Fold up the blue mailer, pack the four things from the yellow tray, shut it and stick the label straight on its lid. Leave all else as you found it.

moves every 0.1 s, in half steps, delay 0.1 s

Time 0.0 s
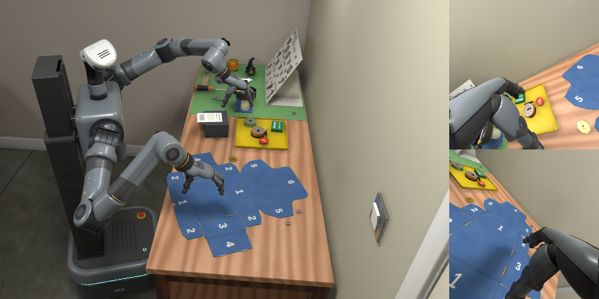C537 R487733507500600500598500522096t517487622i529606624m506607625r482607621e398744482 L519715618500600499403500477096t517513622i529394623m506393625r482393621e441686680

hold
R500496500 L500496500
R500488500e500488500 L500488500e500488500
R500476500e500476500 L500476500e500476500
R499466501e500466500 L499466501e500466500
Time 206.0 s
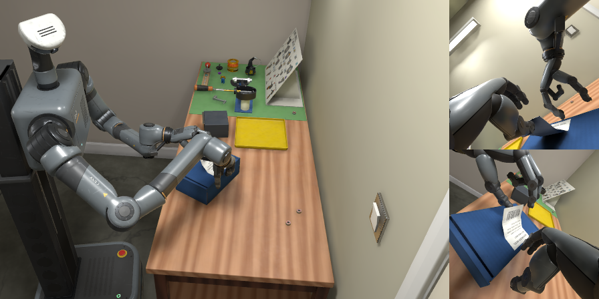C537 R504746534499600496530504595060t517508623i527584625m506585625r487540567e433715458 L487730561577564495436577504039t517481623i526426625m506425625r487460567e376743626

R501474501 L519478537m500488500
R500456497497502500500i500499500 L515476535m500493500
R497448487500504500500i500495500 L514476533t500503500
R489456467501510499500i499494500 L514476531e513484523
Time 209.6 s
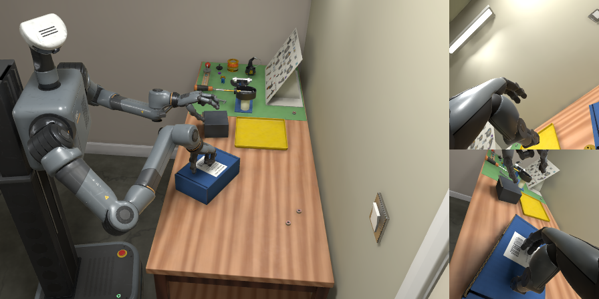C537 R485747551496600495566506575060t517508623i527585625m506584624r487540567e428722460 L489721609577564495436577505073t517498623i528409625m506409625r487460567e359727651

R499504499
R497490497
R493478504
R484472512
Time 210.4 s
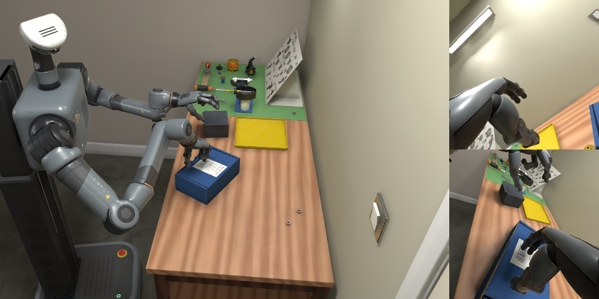C537 R478743555496600495566507575060t517508623i527585625m506585625r487540567e429723462 L489721609577564495436577505073t517498623i528409625m506409625r487460567e359727651

R500530500
R500528500 L500500500
R499520499
hold
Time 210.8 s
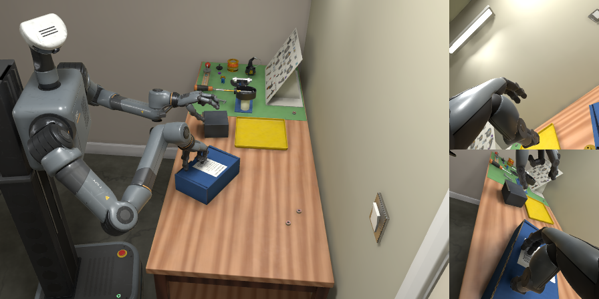C537 R477747556497600496566505575059t517508623i527584625m506584624r487540567e427725462 L489721609577564495436577505073t517498623i528409625m506409625r487460567e359727651

hold
hold
hold
Ri500501500m500502502 L504502502
hold
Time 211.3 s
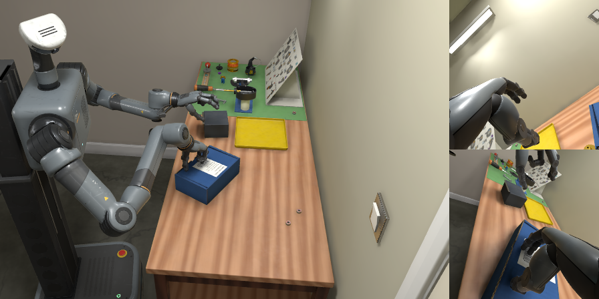C537 R477747556498600496566504575059t517508623i527584624m506584624r487540567e427725462 L489721609577564495436577505073t517498623i528409625m506409625r487460567e359727650

L504502502
Rm500503502
hold
L503502500
R499514499
R499510499i500502501m500504503
R499506499i500501500
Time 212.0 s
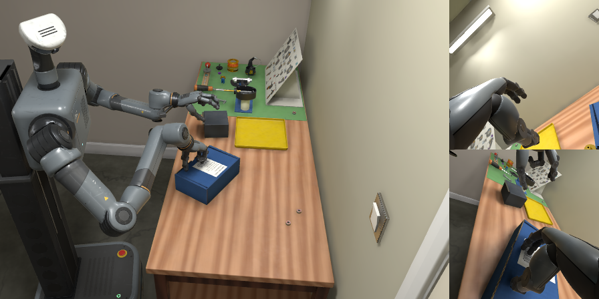C537 R477747556498600496566505575059t517508624i527585625m506584624r487540567e427725462 L490722610577564495436577505073t517498623i528409625m506409625r487460567e359727650

R499502499
R499494499i500499499
R500482500i500499500
R501468499m500501499
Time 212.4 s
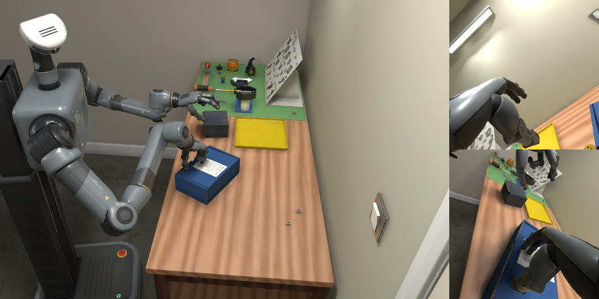C537 R477746556496600495566506575061t517508624i527585624m506586626r487540567e427724462 L490722610577564495436577505073t517498623i528409625m506409625r487460567e359727650

R500456494m500498498
R503458479
R506468455501502499500m500498499
R510476435
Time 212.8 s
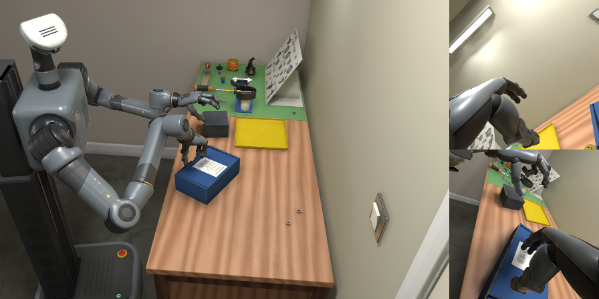C537 R477738554496600495566507575060t517508623i527584625m506586625r487540567e429722462 L490722610577564495436577505073t517498623i528409625m506409625r487460567e359727650

R510480424501502499500
R510480424503502497500
R510482424
R510482424501502499500
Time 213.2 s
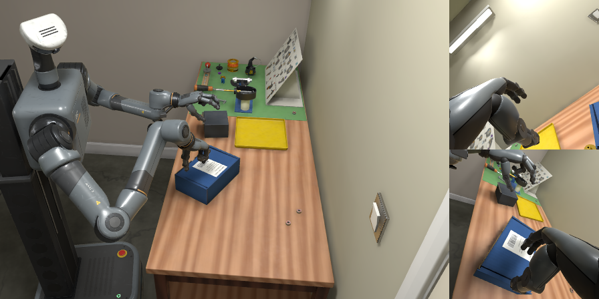C537 R479733539497600497567504574060t517508623i527584625m506585625r487540567e424720450 L490722610577564495436577505073t517498623i528409625m506409625r487460567e359727650

R510482424503502497500
R510482424503502497500
R510480424501502499500
R508484440501502499500
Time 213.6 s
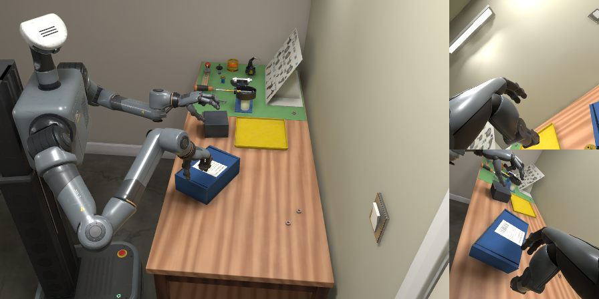C537 R482728520500600499568501573060t517508623i527584625m506585625r487540567e413716437 L490722610577564495436577505073t517498623i528409625m506409625r487460567e359727650

R505492469
hold
hold
hold
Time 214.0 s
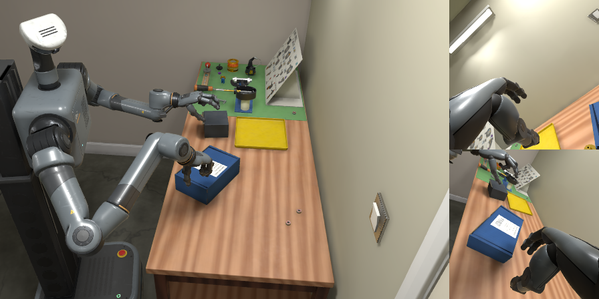C537 R483727514500600500569500573060t517508623i527584625m506585625r487540567e411715436 L490722610577564495436577505073t517498623i528409625m506409625r487460567e359727650

hold
hold
hold
hold
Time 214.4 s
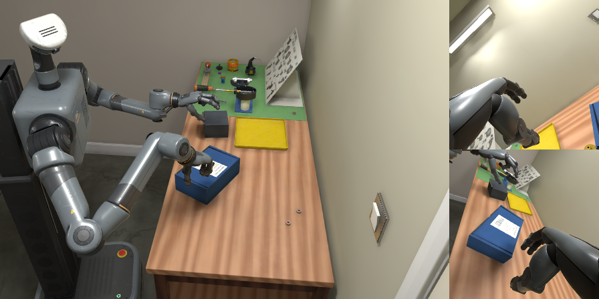C537 R483727514500600500569500573060t517508623i527584625m506585625r487540567e411715436 L490722610577564495436577505073t517498623i528409625m506409625r487460567e359727650

hold
hold
hold
hold
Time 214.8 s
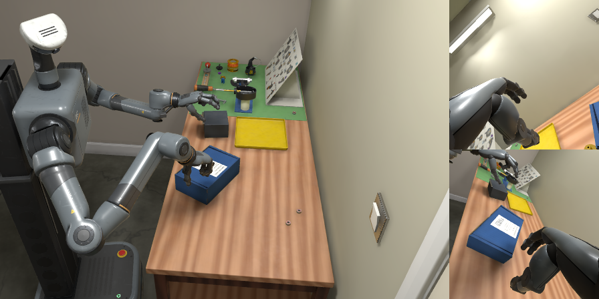C537 R483727514500600500569500573060t517508623i527584625m506585625r487540567e411715436 L490722610577564495436577505073t517498623i528409625m506409625r487460567e359727650

hold
hold
hold
hold
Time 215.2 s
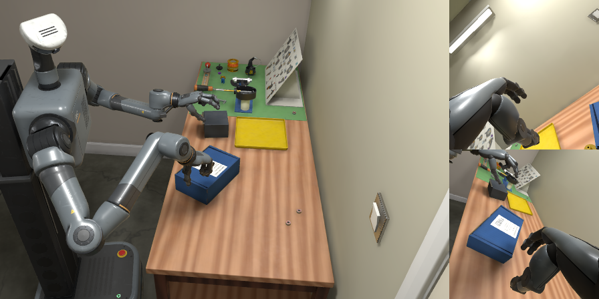C537 R483727514500600500569500573060t517508623i527584625m506585625r487540567e411715436 L490722610577564495436577505073t517498623i528409625m506409625r487460567e359727650

done
